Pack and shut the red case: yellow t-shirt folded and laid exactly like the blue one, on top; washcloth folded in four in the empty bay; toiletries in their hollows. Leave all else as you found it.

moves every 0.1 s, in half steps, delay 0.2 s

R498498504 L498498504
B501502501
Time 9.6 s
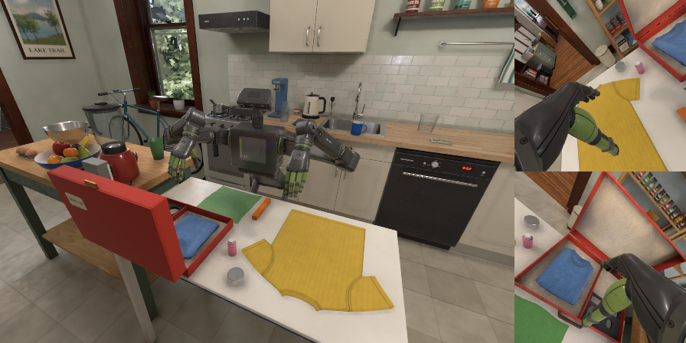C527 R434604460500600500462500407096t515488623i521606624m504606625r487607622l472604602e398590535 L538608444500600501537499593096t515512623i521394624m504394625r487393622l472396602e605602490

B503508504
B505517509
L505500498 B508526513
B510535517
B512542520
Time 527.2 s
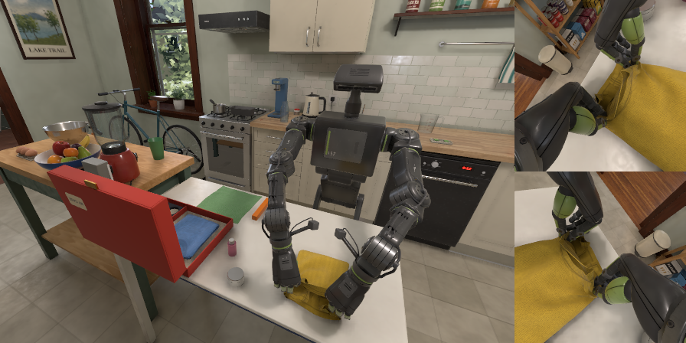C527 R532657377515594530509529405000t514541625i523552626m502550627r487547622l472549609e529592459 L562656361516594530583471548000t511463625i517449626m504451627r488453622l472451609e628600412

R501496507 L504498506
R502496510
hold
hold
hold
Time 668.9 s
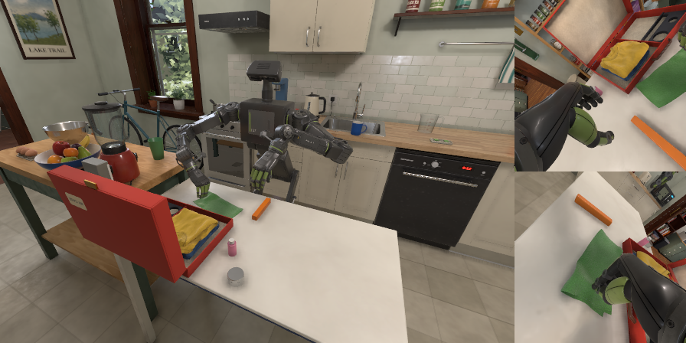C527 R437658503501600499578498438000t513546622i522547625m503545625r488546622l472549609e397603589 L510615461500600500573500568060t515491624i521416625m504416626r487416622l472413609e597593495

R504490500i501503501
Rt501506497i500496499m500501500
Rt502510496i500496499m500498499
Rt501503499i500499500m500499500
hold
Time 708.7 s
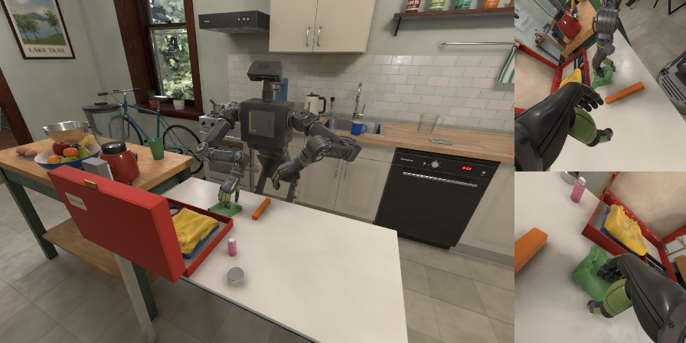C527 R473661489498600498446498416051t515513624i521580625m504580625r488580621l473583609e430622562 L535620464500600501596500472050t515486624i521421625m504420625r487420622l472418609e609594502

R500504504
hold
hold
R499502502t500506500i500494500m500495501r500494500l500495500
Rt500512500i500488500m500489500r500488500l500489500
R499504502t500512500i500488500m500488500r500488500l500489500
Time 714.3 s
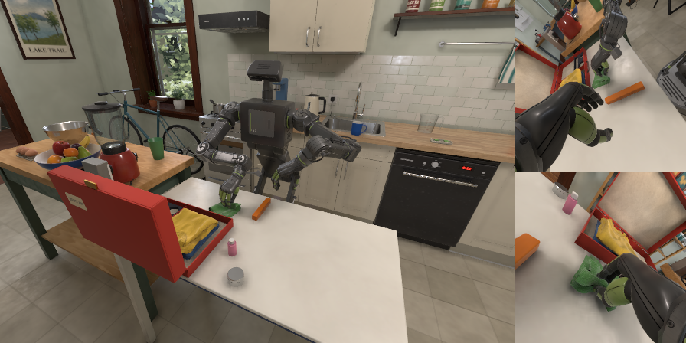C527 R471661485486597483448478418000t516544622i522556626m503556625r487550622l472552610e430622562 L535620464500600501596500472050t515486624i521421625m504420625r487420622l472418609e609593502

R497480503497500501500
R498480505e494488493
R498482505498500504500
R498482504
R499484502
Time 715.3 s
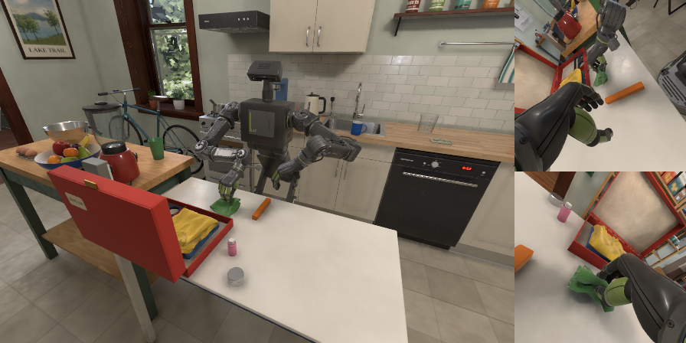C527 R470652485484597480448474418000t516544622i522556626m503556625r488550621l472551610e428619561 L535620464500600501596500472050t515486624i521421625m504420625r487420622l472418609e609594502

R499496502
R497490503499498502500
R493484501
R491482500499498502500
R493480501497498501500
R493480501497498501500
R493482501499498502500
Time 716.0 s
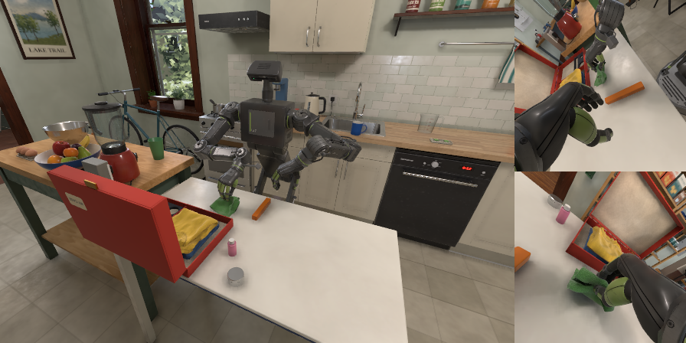C527 R469650485483596480449474418000t516544622i522556626m503556625r488550621l472551610e427618561 L535620464500600501596500472050t515486624i521421625m504420625r487420622l472418609e609594502

R493482501499498502500
R493482501
R493482501497498501500
R491480500
R488478503498498504500
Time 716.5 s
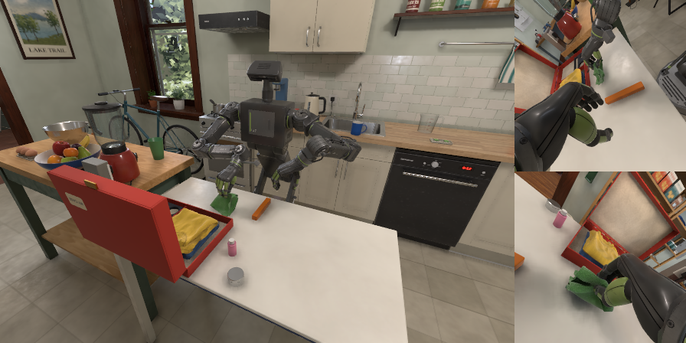C527 R467646485482596478451472417000t516544622i522556626m503556625r488550621l472551610e425616561 L535620464500600501596500472050t515486624i521421625m504420625r487420622l472418609e609594502

R486478507498498504500
R486478507499496502500
R486478507499496502500
R486478507497498503500e486484503
R487478505497498503500
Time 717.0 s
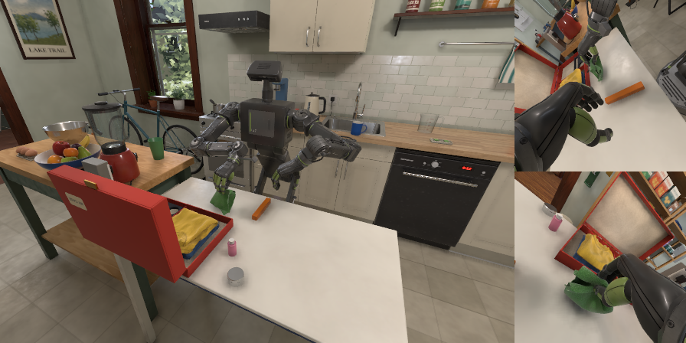C527 R464640485481595476454470417000t516544622i522556626m503556625r488550621l472551610e422614561 L535620464500600501596500472050t515486624i521421625m504420625r487420622l472418609e609594502

R487478505
R486478507499498502500
R486476507498496504500
R487480505
R492488503
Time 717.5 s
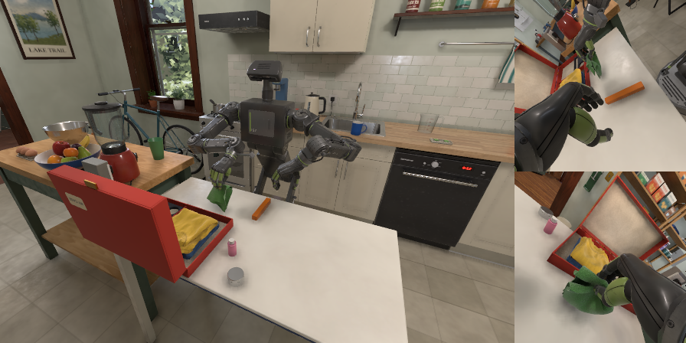C527 R461635486479594474456468416000t516544622i522556626m503556625r488550621l472551610e419610563 L535620464500600501596500472050t515486624i521421625m504420625r487420622l472418609e609593502

hold
hold
hold
hold
hold
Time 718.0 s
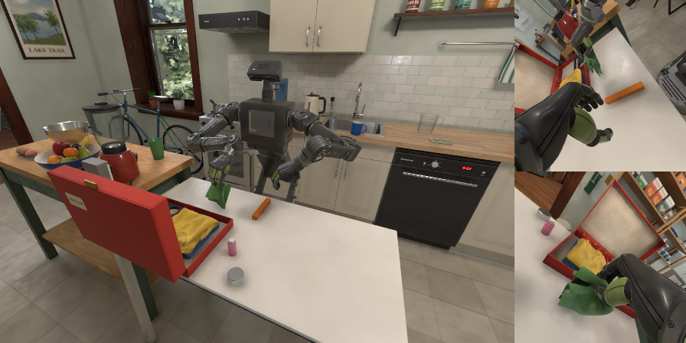C527 R459632486478594474458467416000t516544622i522556626m503556625r488550621l472551610e417609563 L535620464500600501596500472050t515486624i521421625m504420625r487420622l472418609e609593502

hold
hold
R498496504498500499500 L498498504
R492484499498496499500 L492504509498504499500
R483472495497494497500 L483510514498506499500
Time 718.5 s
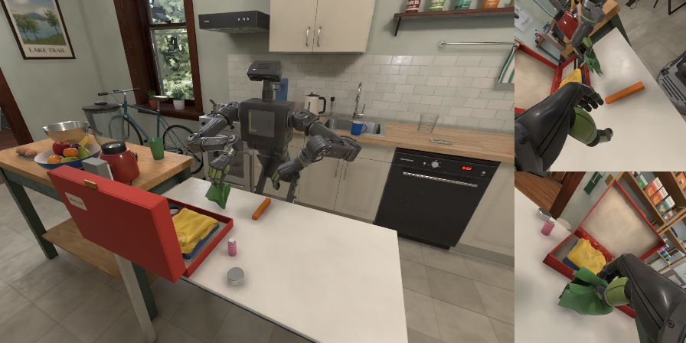C527 R459633486478594474458467416000t516544622i522556626m503556625r488550621l472551610e417609563 L535620464500600501596500472050t515486624i521421625m504420625r487420622l472418609e609593502

R479464493497494497500 L479514517500506500500
R480464491497492497500 L479514517500506500500
R480464491497492497500 L479516517500506500500
R480464491497492497500 L481516518500506500500
R480464491497492497500e482478507 L481514518500506500500
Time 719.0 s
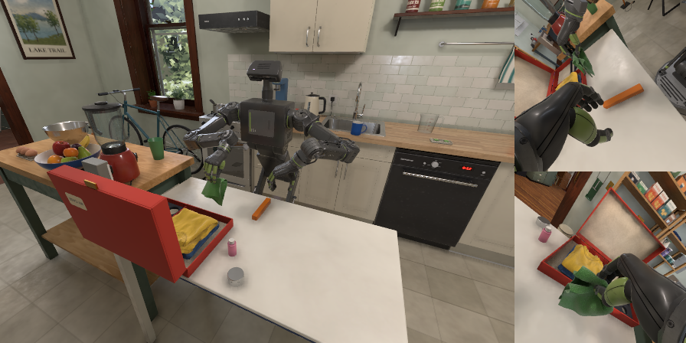C527 R455626484482594471461466414000t516544622i522556626m503556625r488550621l472551610e413606565 L531623466500600500594500467050t515486624i521421625m504420625r487420622l472418609e607595501

R480466491497494497500e482478507 L480514515500504500500
R479474489499494497500 L478520516500504500500
R481482483500492500500 L477524518e494506499
R482490481501490503500 L479526519499504502500
R482490481498490504500 L479524519
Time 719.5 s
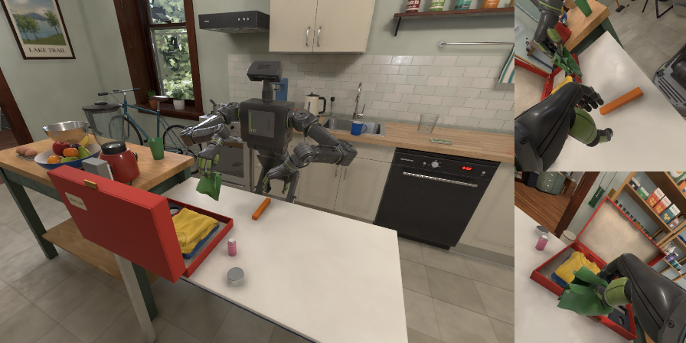C527 R450618480487594469467466412000t516544622i522556626m503556625r488550621l472551610e409601567 L525629471500600500593500462050t515486624i521421625m504420625r487420622l472418609e605598501

R484490482498492504500 L477526518500502500500
R482488481501492503500 L477524518500502500500
R482490481501492503500 L476526520500504500500
R481490483501490503500 L479526519
R483490484501490503500 L479526519498502499500
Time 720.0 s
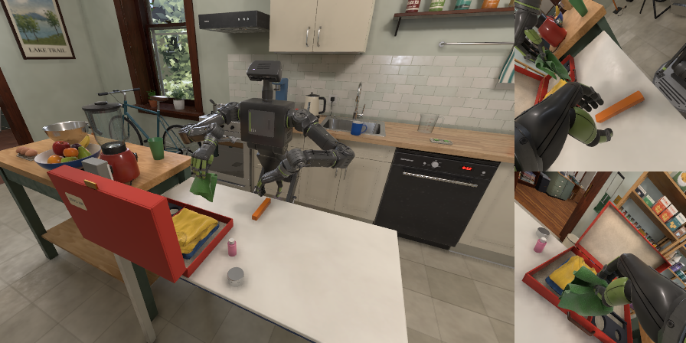C527 R445615474487594469475466409000t516544622i522556626m503556625r488550621l472551610e408598567 L519636475500600500592500460050t515486624i521421625m504420625r487420622l472418609e603601501

R482488481498492504500 L477524518498504499500
R482488481498492504500 L477526518500504500500
R482488481501492503500 L477526518
R482490481501492503500 L477524518500502500500
R484490482499492502500 L479522517
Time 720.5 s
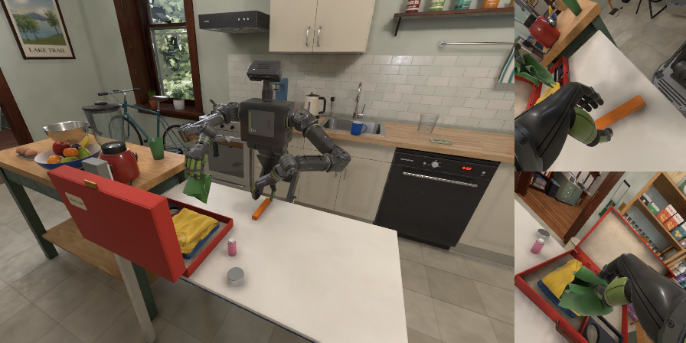C527 R440613468487594468484466407000t516544622i522556626m503556625r488550621l472551610e407596567 L513644479500600500590500457050t515486624i521421625m504420625r487420622l472418609e599605500

R491492492499494502500 L488514512500502500500
hold
hold
hold
R499498502 L499498502
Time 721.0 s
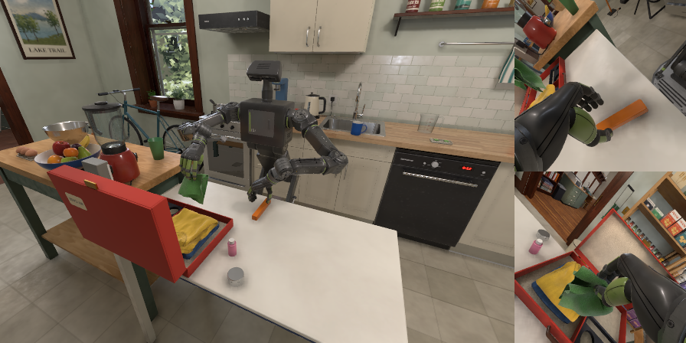C527 R438612465487594468489467406000t516544622i522556626m503556625r488550621l472551610e407594567 L510648482500600500590500456050t515486624i521421625m504420625r487420622l472418609e596608500

hold
hold
hold
hold
hold
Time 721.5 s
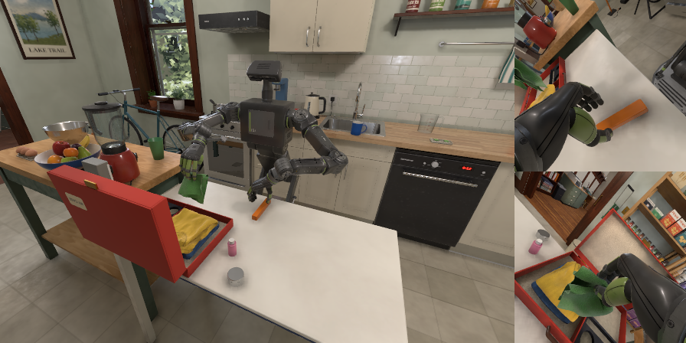C527 R438612465487594468489467406000t516544622i522556626m503556625r488550621l472551610e407594567 L510648482500600500590500456050t515486624i521421625m504420625r487420622l472418609e596608500

hold
hold
hold
hold
hold
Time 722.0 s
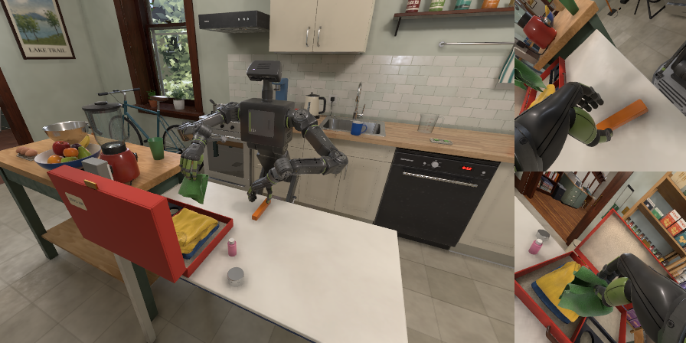C527 R438612465487594468489466406000t516544622i522556626m503556625r488550621l472551610e407594567 L510648482500600500590500456050t515486624i521421625m504420625r487420622l472418609e596608500

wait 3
L501506503t500494500i500505500m500505500r500505500l500506500
L502516501
L504522502i500505500m500505500r500505500l500506500
L502520501t500497500i500501500m500501500r500503500
L502520501t501485497i500507499m500503499
L502520501t500495500i500503500m500501500
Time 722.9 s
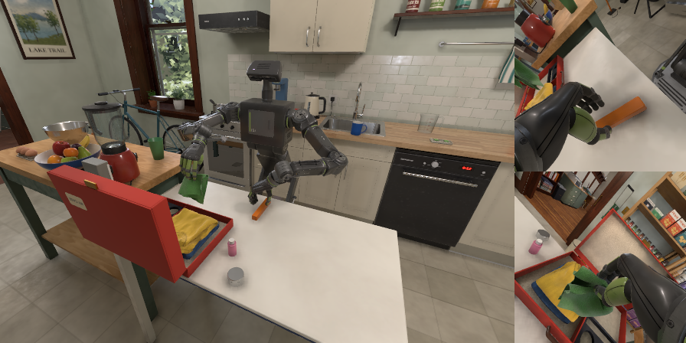C527 R438612465487594468489467406000t516544622i522556626m503556625r488550621l472551610e407594567 L510652481500600500590500456039t515480624i521426625m504426625r487425622l472425609e596609501

L504520500t501486497i500508499m500505499
L503518499t500507502i500498501m500501501
L502512501t500509502
Lt499512502i500496501
Lt500504500i500498500m500499500
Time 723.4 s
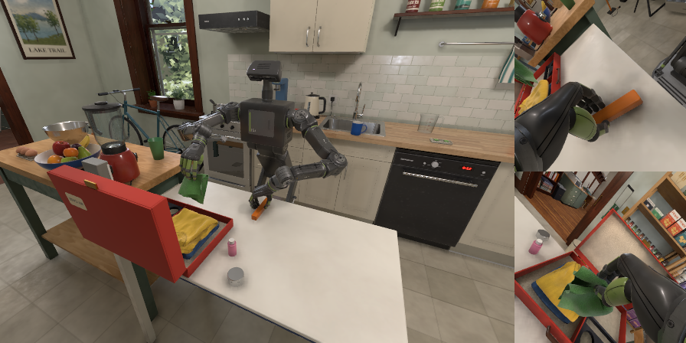C527 R438612465487594468489466406000t516544622i522556626m503556625r488550621l472551610e407594567 L511658481500600501590500456028t515472624i521430625m504429625r487427622l472425609e597611502

hold
Lt500493500i500506500m500505500r500506500l500506500
Lt500494500
Lt500494500i500506500m500505500r500506500l500505500
Lt500494500i500507500m500506500r500506500l500505500
Li500506500m500505500r500506500l500505500
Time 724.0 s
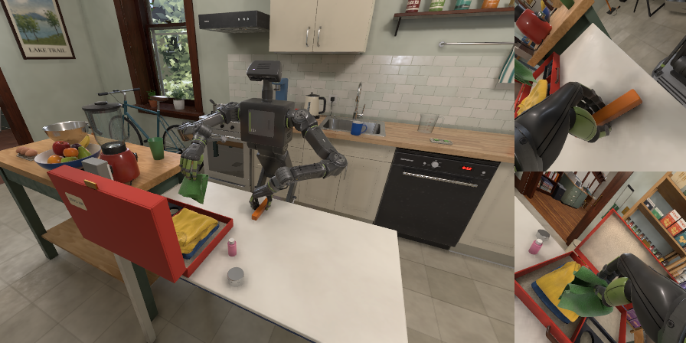C527 R438612465487594468489467406000t516544622i522556626m503556625r488550621l472551610e407594567 L511658481500600500590500456029t515475625i521432626m504431626r487431622l472430609e597612502

Lt500500499i500501500m500503500r500506500l501505500
Lt500492497i500504498m500501499r500502499l501505500
Lt501484495i500507497m500501498r500502499
Lt501479494i499510497m500503498r500502499l500502500
Lt501481495
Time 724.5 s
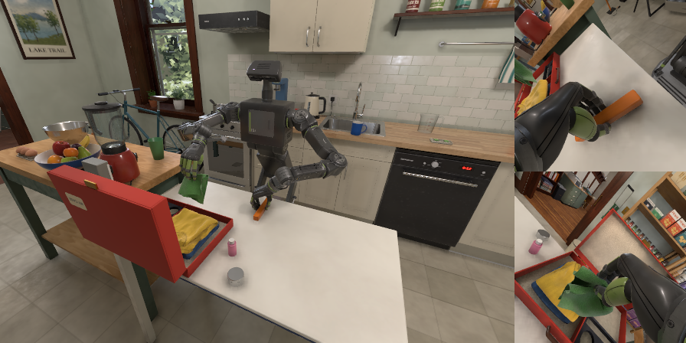C527 R438612465487594468489467406000t516544622i522556626m503556625r488550621l472551610e407594567 L511658481500600500590500456023t516474625i521436626m504436626r487438622l473437609e597612502

hold
Lt500483495i500511497r501503499
hold
hold
hold
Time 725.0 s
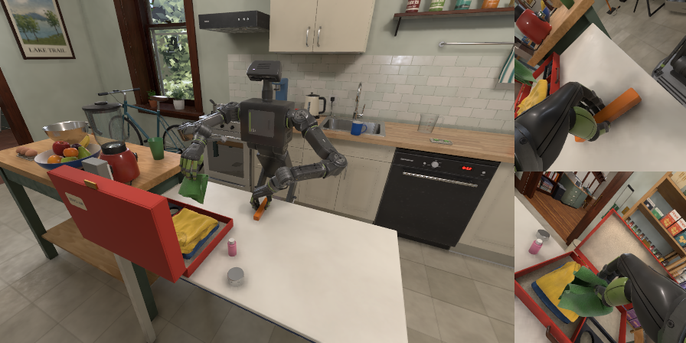C527 R438612465487594468489467406000t516544622i522556626m503556625r488550621l472551610e407594567 L511658481500600500590500456021t516471624i521435626m504435625r487437622l473439609e597612502

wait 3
L499490502
L499484502
L499482502t499484495
L500482504
L501482503
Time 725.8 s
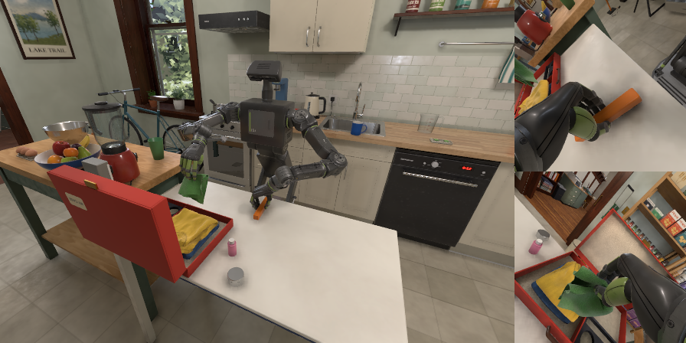C527 R438612465487594468489467406000t516544622i522556626m503556625r488550621l472551610e407594567 L511657481500600500590500456021t516471624i521435626m504435625r488437622l473439609e597611502

L500480500
L501472498499492502500
L503462497499484502500
L506460496500482500500
L506460496500482500500
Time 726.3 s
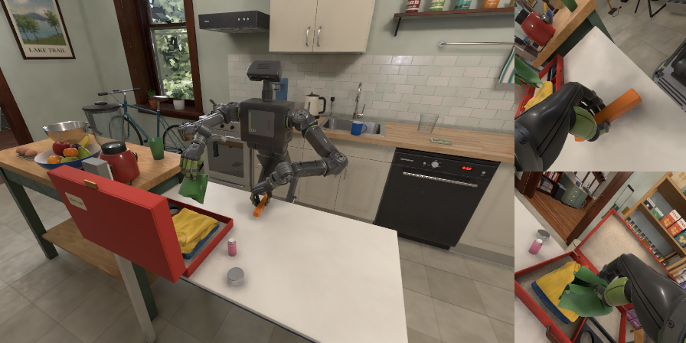C527 R438612465487594468489467406000t516544622i522556626m503556625r488550621l472551610e407594567 L511652480500600500591500458021t516471624i521435626m504435625r488437622l473439609e597609502

L506460496500480500500
L504460495500480500500e514478497
L503466493500474500500
L503474493500468500500
L503478493500466500500
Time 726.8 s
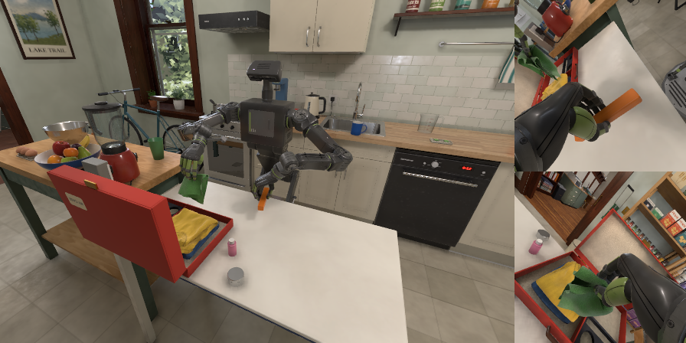C527 R438612465487594468489467406000t516544622i522556626m503556625r488550621l472551610e407594567 L513641479500600500597500475021t516471624i521435626m504435625r488437622l473439609e602605502

L503478493500466500500
L504478491500466500500
L504478491500466500500
L503478493500466500500t498484495
L503478493500466500500
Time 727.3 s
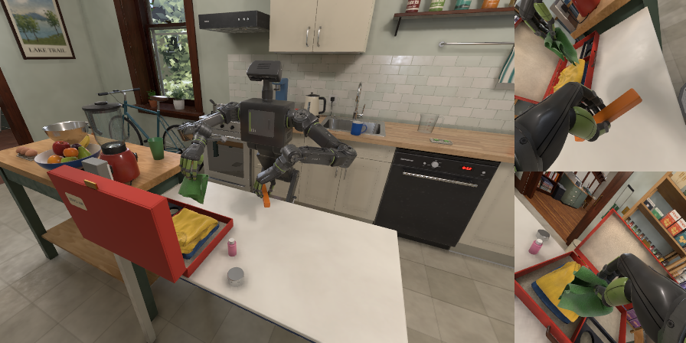C527 R438612465487594468489467406000t516544622i522556626m503556625r488550621l472551610e407594567 L514636476500600500600500506021t516471624i521435626m504435625r488437622l473439609e606601503

L503478493500466500500
L503478493500466500500
L503478493500466500500
L503478493500466500500
L503478493500466500500
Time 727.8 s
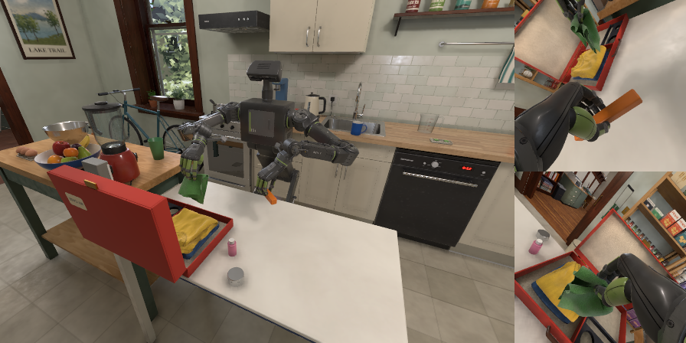C527 R438612465487594468489467406000t516544622i522556626m503556625r488550621l472551610e407594567 L515630473500600500593500538021t515472624i521436626m504435625r488436622l473439609e608599503

L503478493500466500500
L504480491500466500500
L503480493498466499500
L503478493498466499500
L503478493500468500500
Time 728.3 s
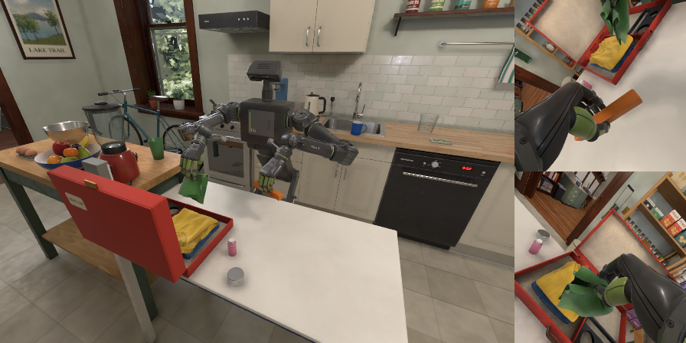C527 R438612465487594468489467406000t516544622i522556626m503556625r488550621l472551610e407594567 L516625470500600500576500565021t515472624i521436626m504435625r488436622l473439609e606598502

L502486496500482500500
L499494502500494500500
hold
hold
hold
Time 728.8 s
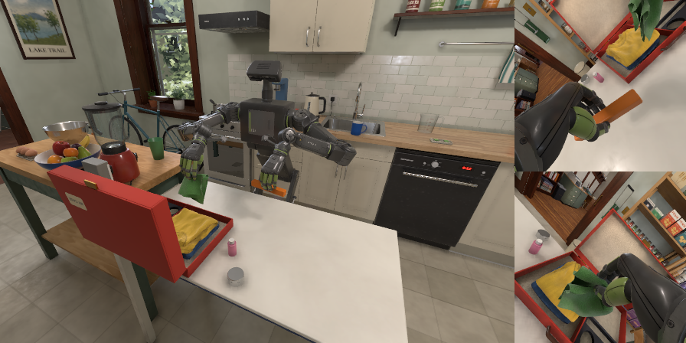C527 R438612465487594468489467406000t516544622i522556626m503556625r488550621l472551610e407594567 L517622468500600500560500580021t515472624i521436626m504435625r488436622l473439609e603598500

L499498502 B506501494
B517504484
B528506472
B538508463
R496504494 B546509456
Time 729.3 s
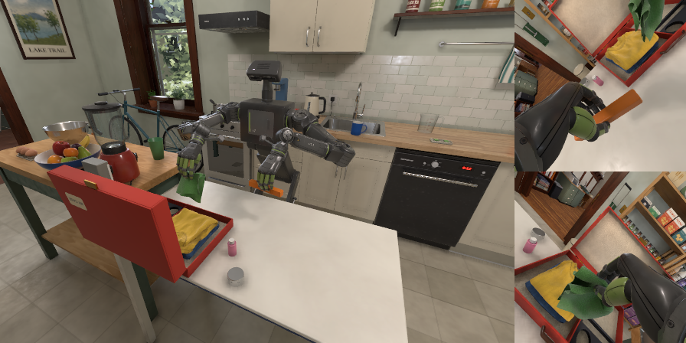C527 R433611464486594468486466407000t516544622i522556626m503556625r488550621l472551610e406594566 L512621465499600499562501578021t515472624i521436626m504435625r488436622l473439609e600598495

B550509452
B551509451
B550509452
B546509455
R502496505500500500500 B538507462
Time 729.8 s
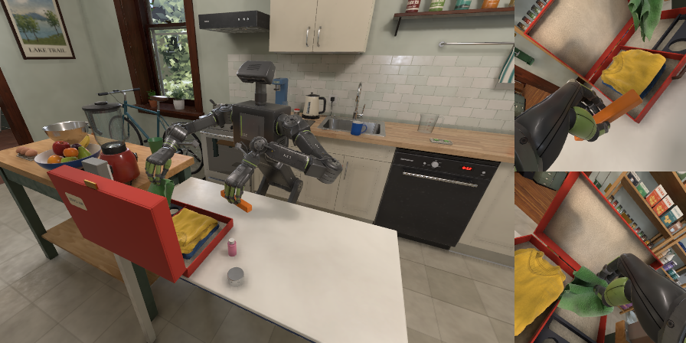C527 R402612455481594471470467411000t516544622i522556626m503556625r488550621l472551610e394594562 L480622442500600500575500566021t515472624i521436626m504435625r488436622l473439609e574598460

B529506472
B518504483
hold
hold
hold
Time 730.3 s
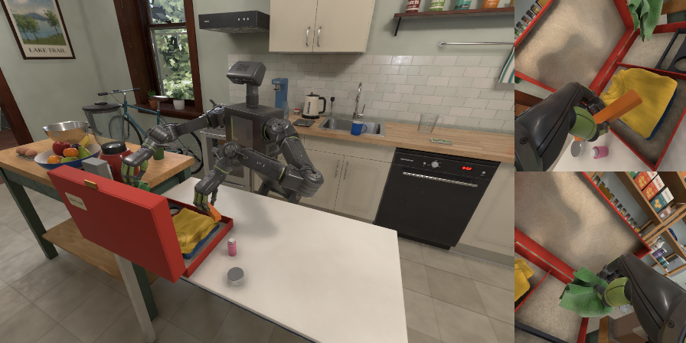C527 R382613453478594474460467414000t516544622i522556626m503556625r488550621l472551610e384594560 L458622432500600500582500558021t515472624i521436626m504435625r488436622l473439609e551598436

hold
hold
Lt500484496r500504498
R499498502
hold
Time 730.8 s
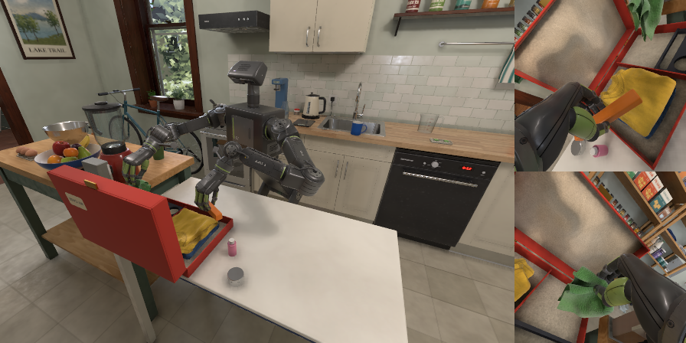C527 R382612454478594474461467414000t516544622i522556626m503556625r488550621l472551610e385594560 L459622433500600500581500558021t515472624i521436626m504435625r488436622l473439609e551598436

Lt500483495m500503499r500502499
hold
hold
hold
hold
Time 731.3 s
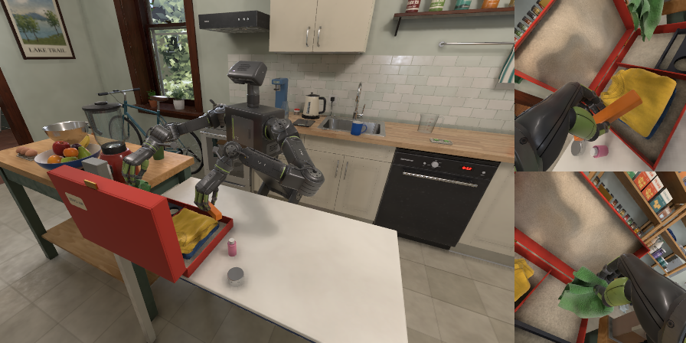C527 R382612454478594474461467414000t516544622i522556626m503556625r488550621l472551610e384594560 L459622433500600500582500558021t515472624i521436626m504436625r487436621l473439609e551598436

hold
hold
hold
R497502486498498499500
R495508467497496497500
